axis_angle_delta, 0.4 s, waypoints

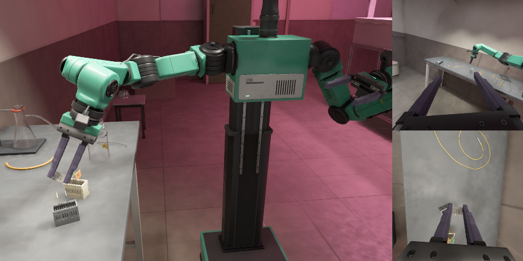R 485 -611 158, 16 -45 -88, -6 -89 45, 24. L 370 109 292, 42 -90 -7, -86 -42 30, 80. Camera 1136 -383 510, -92 11 -37, 12 99 0

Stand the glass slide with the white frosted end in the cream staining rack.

right position: -4.6 0.4 1.8; rotation: -0.04 0.69 0.73 25.7; gripper: 2.2
left position: 0.0 0.0 0.0; rotation: -0.57 -0.82 -0.03 0.1
